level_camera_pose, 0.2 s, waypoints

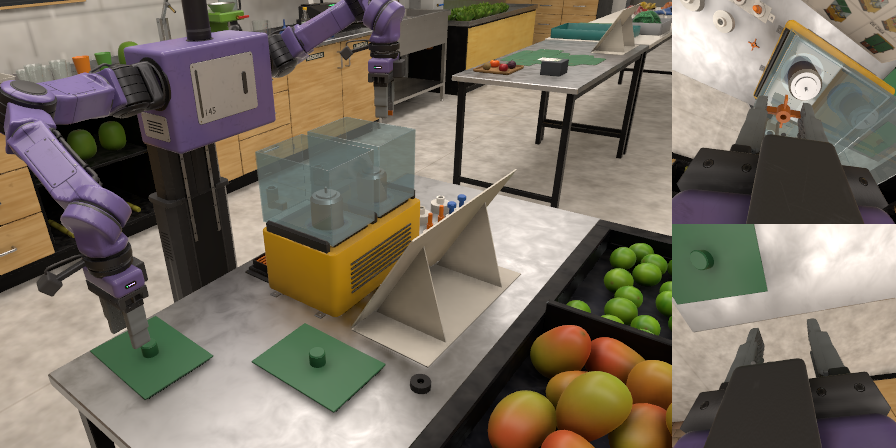R -359 535 708, 0 100 1, 77 0 -63, 54. L 100 339 1265, 0 100 1, -36 1 -93, 39. Base. Camera 718, -2 45 89, 100 4 0
R410634427500600501577500437054 L525585566500600501464501407039 B500500500

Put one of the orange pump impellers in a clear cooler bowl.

R408642421500600500577499437054 L518594558500600500463500407029
